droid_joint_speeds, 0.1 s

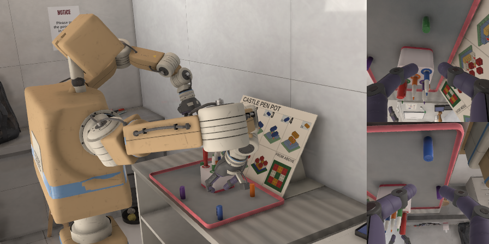R joints 118 59 -121 118 -44 26 -21, 355 -211 912, -1 59 -81, -100 5 5, 29, tips 0 -23 146, 0 23 146. L joints 124 24 -127 87 -40 35 -5, 482 141 957, 7 -40 -91, 98 18 0, 25, tips 0 21 146, 0 -20 147. Torso joints 433. Base. Camera -198 -1173 1439, 41 87 -27, 89 -44 -7

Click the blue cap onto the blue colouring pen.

[-0.11, 0.01, -0.04, -0.01, 0.05, -0.12, -0.22, 0.77, 0.000, 0.000, 0.000, 0.000, 0.000, 0.000, 0.00, 0.00, 0.00, 0.00, 0.00, 0.00, 0.00, 0.80, 0.000, 0.000, 0.000, 0.000, 0.000, 0.000, 0.000, 0.000, 0.000, 0.00]
